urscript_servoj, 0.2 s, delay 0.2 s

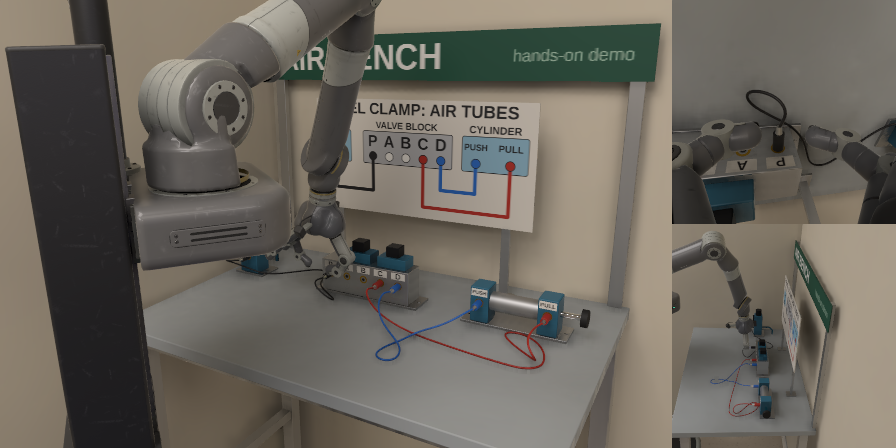R joints -28 57 28 109 128 -19 154, 360 448 79, -2 21 -98, -61 77 18, 40, tips 0 -33 157, 30 118 162, 0 30 160, -30 118 162. Torso joints 968. Base. Camera -45 -841 577, 32 91 -28, 94 -34 -3
servoj([-0.4863, 1.0011, 0.4932, 1.9009, 2.2299, -0.3338, 2.6913])
rq_move(188)
set_thumb([0.000, -0.033, 0.157])
set_index([0.030, 0.118, 0.162])
set_middle([0.000, 0.030, 0.160])
set_ring([-0.030, 0.118, 0.162])
set_torso([0.968])
set_base([0.000, 0.000, 0.0000])

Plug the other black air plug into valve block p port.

servoj([-0.4003, 0.8774, 0.6294, 2.0222, 2.4092, -0.5242, 2.6631])
rq_move(187)
set_thumb([0.000, -0.034, 0.157])
set_index([0.030, 0.124, 0.157])
set_middle([0.000, 0.031, 0.160])
set_ring([-0.030, 0.124, 0.158])
set_base([0.000, 0.000, -0.0001])
